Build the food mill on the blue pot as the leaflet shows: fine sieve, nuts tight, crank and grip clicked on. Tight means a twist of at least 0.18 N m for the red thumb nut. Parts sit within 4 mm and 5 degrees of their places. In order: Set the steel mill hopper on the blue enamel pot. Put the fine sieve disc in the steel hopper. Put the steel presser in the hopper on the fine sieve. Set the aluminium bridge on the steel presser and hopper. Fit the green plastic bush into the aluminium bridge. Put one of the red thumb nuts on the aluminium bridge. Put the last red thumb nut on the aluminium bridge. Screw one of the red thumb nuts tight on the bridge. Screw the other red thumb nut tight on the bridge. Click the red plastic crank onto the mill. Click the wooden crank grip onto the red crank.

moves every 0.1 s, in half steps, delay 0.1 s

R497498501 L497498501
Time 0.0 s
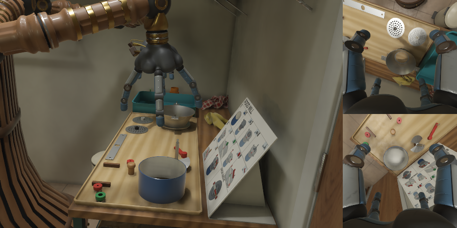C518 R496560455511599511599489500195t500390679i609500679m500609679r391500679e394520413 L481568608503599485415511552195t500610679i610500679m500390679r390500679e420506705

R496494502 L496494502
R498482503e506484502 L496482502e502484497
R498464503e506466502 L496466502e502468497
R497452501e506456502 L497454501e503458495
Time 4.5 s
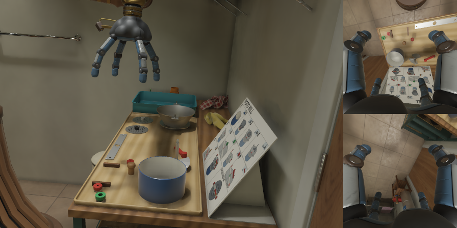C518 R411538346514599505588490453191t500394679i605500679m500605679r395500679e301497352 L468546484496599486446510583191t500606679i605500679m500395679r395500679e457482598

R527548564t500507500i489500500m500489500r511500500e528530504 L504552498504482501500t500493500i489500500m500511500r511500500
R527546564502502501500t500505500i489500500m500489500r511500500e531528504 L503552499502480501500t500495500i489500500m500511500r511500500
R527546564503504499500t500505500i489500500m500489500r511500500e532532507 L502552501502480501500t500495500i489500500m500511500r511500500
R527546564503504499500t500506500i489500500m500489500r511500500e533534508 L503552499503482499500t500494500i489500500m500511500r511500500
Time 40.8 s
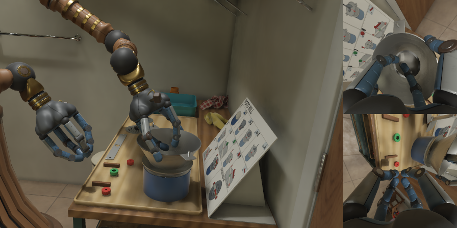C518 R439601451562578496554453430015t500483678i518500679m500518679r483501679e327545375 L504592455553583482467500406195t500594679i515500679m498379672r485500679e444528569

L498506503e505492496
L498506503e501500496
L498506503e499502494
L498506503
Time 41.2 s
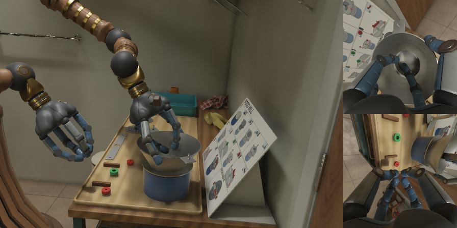C518 R439601451562578496554453430015t500483678i518500679m500518679r483501679e327544375 L504594455552583482467500406195t500594679i515500679m498379672r485500679e444526570

L496504502
L496502502
L499500502
hold
hold
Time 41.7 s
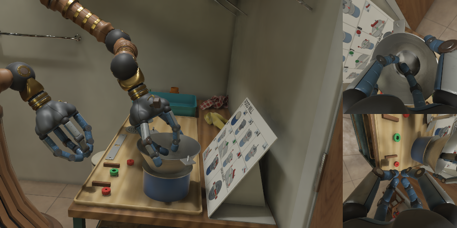C518 R439601451562578496554453430015t500483678i518500679m500518679r483501679e327544375 L504595455552583481467500406195t500594679i515500679m499379672r485500679e444527570

Lt500506501m500497498
Lt500502502m500486492
Lt500499503m500484491
Lt500501502m500486491
L498500503t500504501m500495496
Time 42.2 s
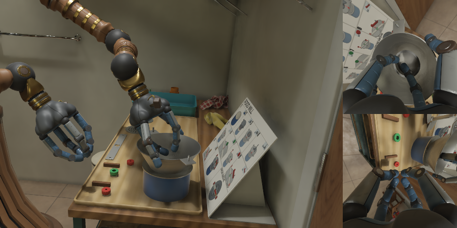C518 R439601451562578496554453430015t500483678i518500679m500518679r483501679e327544375 L504595455552583481466500406195t500597681i515500679m499369667r485500679e444527569

Lt500511498
Lt500518494m500501500
Lt500518493
Lt500513495m501498499
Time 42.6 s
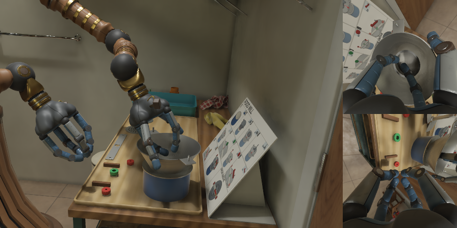C518 R439601451562578496554453430015t500483678i518500679m500518679r483501679e327544375 L504596455552583482467500406195t500608680i515500679m499364663r485500679e444527569

L499498502t500505498
Lt500501500m501497498
Lt500498501
L498494503
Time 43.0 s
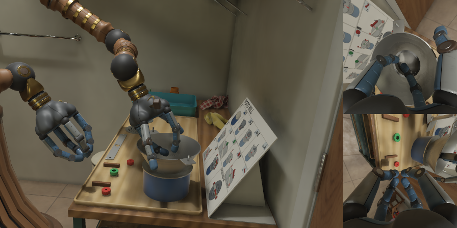C518 R439601451562578496554453430015t500483678i518500679m500518679r483501679e327544375 L504596455552583482467500406195t500620675i515500679m500362661r485500679e444527569

L499480504
L500462507
L501450510
L501452510
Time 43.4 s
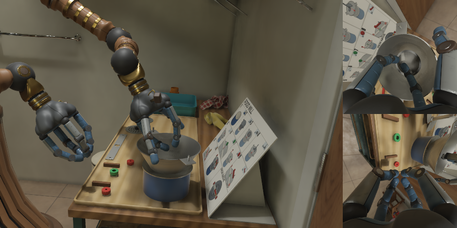C518 R439601451562578496554453430015t500483678i518500679m500518679r483501679e327544375 L504590455553583481466500406195t500619676i515500679m500362662r485500679e445525570

L500470507
L501488503
hold
hold
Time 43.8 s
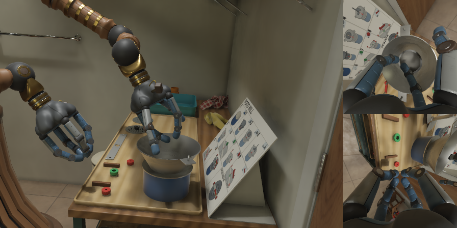C518 R439601451562578496554453430015t500483678i518500679m500518679r483501679e327544375 L505585456552583482466500406195t500619676i515500679m500362662r485500679e447523572

L496476514t500485503i515500500m500530516r485500500
L492456530502500504500t500478503i522500500m500538517r479500500
L487458563502500508500t500476502m500538514
L482472592503500509500t500480500m500523505
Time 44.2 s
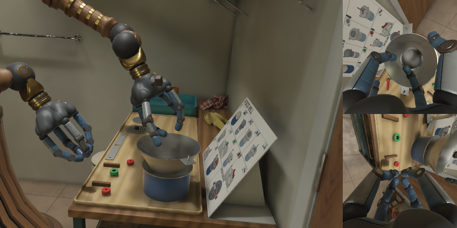C518 R439601451562578496554453430015t500483678i518500679m500518679r483501679e327544375 L504579460551584482466500406191t500601679i529500679m500391676r471500679e448521574

L479486606503500509500t500482500m500516501
L478498608503500509500t500483500m500513501e483512587
L477508607504500512500t500483500m500513500e477516585
L477512607504500512500t500487500m500513500e473512583
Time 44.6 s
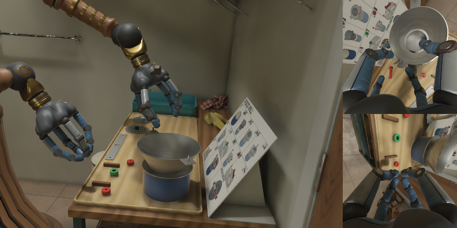C518 R439601451562578496554453430015t500483678i518500679m500518679r483501679e327544375 L499578483545588483466500406145t500578679i537500679m500413679r464500679e446522594

L478516605505500511500t500488500m500512500e469510583
L477520607505498511500t500488500m500512500e467508579
L477522607505498511500t500488500m500512500e464506579
L478522605504500512500t500487500m500512500e461506577
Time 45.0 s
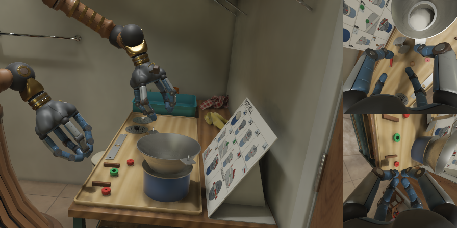C518 R439601451562578496554453430015t500483678i518500679m500518679r483501679e327544375 L494581506539591486466500406114t500561679i537500679m500427679r464500679e438525613

L478524605504500512500t500487500m500512500e458504573
L478526605505500511500t500487500m500512500e455502571
L478526605505500511500t500487500m500512500e454498568
L479526604504500512500t500494500m500512500e452496564
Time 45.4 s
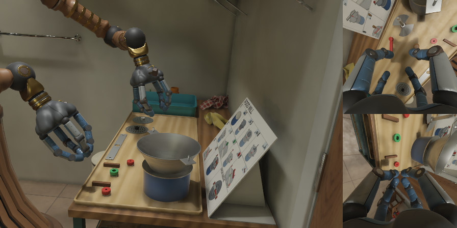C518 R439601451562578496554453430015t500483678i518500679m500518679r483501679e327544375 L490587528532594488466500406084t500545679i537500679m500442679r464500679e428526631

L479528604505500511500t500494500m500512500e450496560
L477530603505500511500m500512500e449494558
R497500501 L478530601505498511500m500512500e452492554
L478530601504498512500t500497499i497500499m500502499r503500499e451490552
